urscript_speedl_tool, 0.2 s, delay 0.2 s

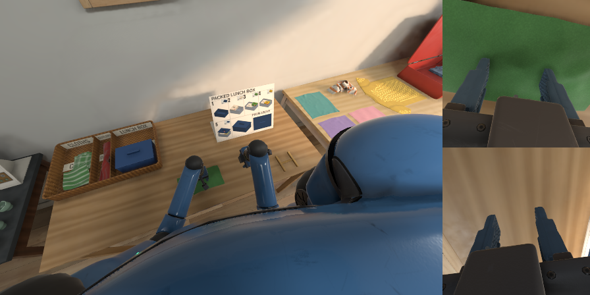R 121 714 352, -9 96 25, -34 -26 90, 47. L -119 816 277, 0 100 0, 93 0 36, 66. Base. Camera 1597, 0 85 52, 100 0 0

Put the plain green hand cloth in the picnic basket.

speedl(in_tool([0.000, 0.000, 0.000, 0.00, 0.00, 0.00]), a=5) # right
rq_move(128) # right
speedl(in_tool([0.001, 0.001, 0.026, 0.00, 0.00, 0.00]), a=5) # left
rq_move(76) # left
set_base([0.000, 0.000, 0.00])
